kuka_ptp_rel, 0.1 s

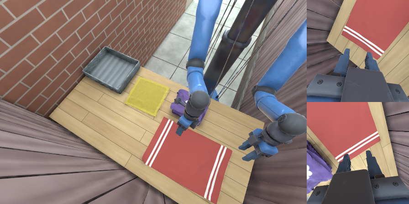R joints -20 30 94 -7 -105 -59, 624 -46 272, 34 -1 -94, 91 -25 33, 40. L joints 5 21 114 7 -110 -71, 591 235 304, 44 -9 -89, -85 -36 -38, 40. Torso joints 766. Base. Camera 829 -66 977, -34 -23 -91, -50 86 -3

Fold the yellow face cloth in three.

R: PTP_REL {A1 -0.20, A2 0.11, A3 -0.18, A4 -0.15, A5 0.02, A6 0.13}
L: PTP_REL {A1 0.26, A2 -0.01, A3 -0.08, A4 0.21, A5 0.07, A6 -0.14}
SET_base({forward -0.5, left -16.5, turn_left 0.00})
